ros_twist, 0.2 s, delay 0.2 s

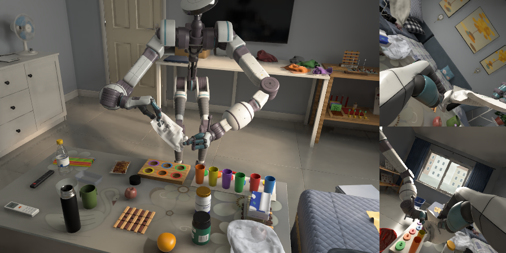R 780 -234 403, -4 61 -79, 20 78 59, 0, tips 21 47 154, 30 62 155, 6 60 154. L 799 -89 262, 27 -96 -5, -96 -27 0, 0, tips 16 -48 153, 25 -62 154, 8 -56 79. Camera 2145 -167 967, -91 7 -41, 6 100 3

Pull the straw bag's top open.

right_twist: {linear: {x: 0.003, y: 0.004, z: -0.003}, angular: {x: 0.00, y: 0.00, z: 0.00}}
right_gripper: {position: 0.000}
right_thumb: {thumb_x: 0.000, thumb_y: 0.000, thumb_z: 0.000}
right_index: {index_x: 0.000, index_y: 0.000, index_z: 0.000}
right_middle: {middle_x: 0.000, middle_y: 0.000, middle_z: 0.000}
left_twist: {linear: {x: -0.001, y: -0.002, z: -0.001}, angular: {x: 0.00, y: 0.00, z: 0.00}}
left_gripper: {position: 0.000}
left_thumb: {thumb_x: -0.005, thumb_y: 0.100, thumb_z: 0.015}
left_index: {index_x: -0.020, index_y: -0.122, index_z: 0.029}
left_middle: {middle_x: 0.000, middle_y: 0.010, middle_z: 0.045}
